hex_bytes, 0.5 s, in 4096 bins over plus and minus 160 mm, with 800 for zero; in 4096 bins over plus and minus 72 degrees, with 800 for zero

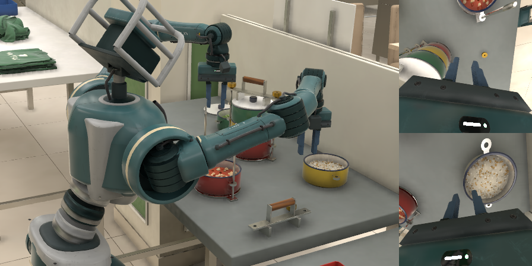R 329 663 1646, 1 100 0, 98 -1 20, 30. L 64 566 1757, 0 100 0, -100 0 0, 30. Base. Camera 1584, 1 35 94, 100 -3 0

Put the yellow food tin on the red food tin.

8197FD817800800800BA72359767B37F77F89EBB92800800800
